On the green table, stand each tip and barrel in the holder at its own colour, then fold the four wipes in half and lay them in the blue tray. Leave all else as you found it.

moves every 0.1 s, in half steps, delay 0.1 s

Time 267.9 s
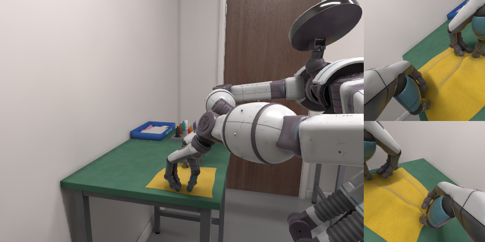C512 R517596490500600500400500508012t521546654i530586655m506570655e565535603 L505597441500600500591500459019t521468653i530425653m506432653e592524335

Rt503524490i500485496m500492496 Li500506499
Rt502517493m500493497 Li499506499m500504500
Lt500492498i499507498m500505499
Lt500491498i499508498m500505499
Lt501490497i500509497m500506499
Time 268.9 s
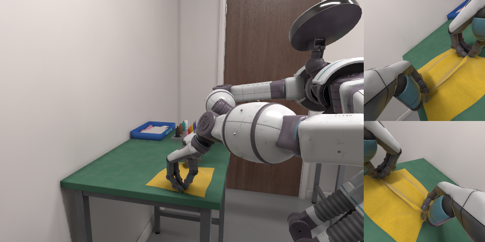C512 R517597490500600500400500508000t523557650i530577653m506565653e565536603 L505597442500600500591500459000t523452650i530436653m506443653e592524335

Li499511495
hold
Ri499491497 Lt501485495
Li499512495
hold
Lt501485495
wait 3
Li499512495
hold
hold
Lt502484494
hold
hold
Lt501489496i501508497m501501499
Lt500504500i501492501m500487501
Lt499522502i501475502m500474502
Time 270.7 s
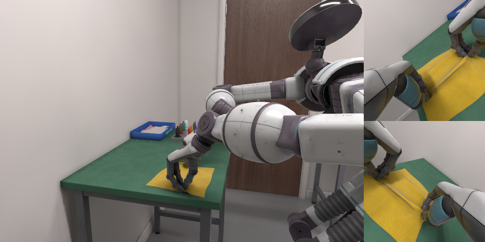C512 R517597490500600500400500508000t523557650i529577653m506565653e565536603 L505597442500600500591500459000t522451651i529438653m506443653e592524335

Lt499526503i500469502m500469503
Lt499526501i500475500m500481500
Lt500518500i500478499m500481499
L498504501t500513499i500488499m500485499
Li500492500m501487500
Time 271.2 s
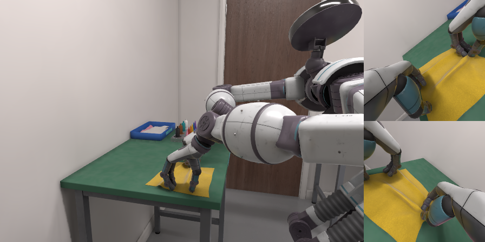C512 R517597490500600500400500508000t523557650i529577653m506565653e565536603 L505597441500600500591500459053t521479653i530403654m506408654e592524335

Li500501501m501495501
Lt500499501i500500501m500496501
Lt500487500i500506500m500502500
Lt501477498i500511499m500506499
Lt502471496i500515498m500509499
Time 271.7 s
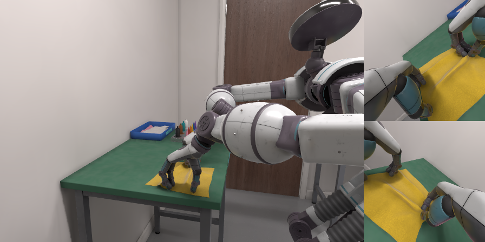C512 R517597490500600500400500508000t523557650i529577653m506565653e565536603 L505597441500600500591500459057t521479653i530403654m506401654e592524335

hold
Lt500492499m500505500
Lt499502501i500501500m500504500
Lt499506502i500499501m500503501
Lt499506502
